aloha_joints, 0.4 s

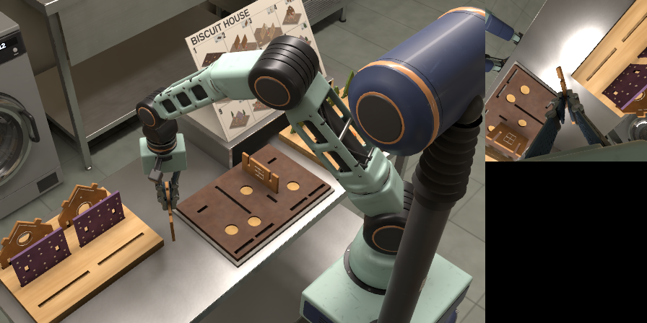R joints -33 32 -18 101 13 48 44, 504 165 138, 1 0 -100, 57 82 1, 7. Torso joints 411. Base. Camera -289 714 1196, 51 -50 -70, -71 -71 0
[-0.580, 0.567, -0.320, 1.756, 0.228, 0.846, 0.767, 0.05, 0.411, 0.000, 0.000, 0.000]

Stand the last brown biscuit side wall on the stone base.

[-0.387, 0.485, -0.265, 1.887, 0.175, 0.786, 0.343, 0.06, 0.411, 0.000, 0.000, 0.000]
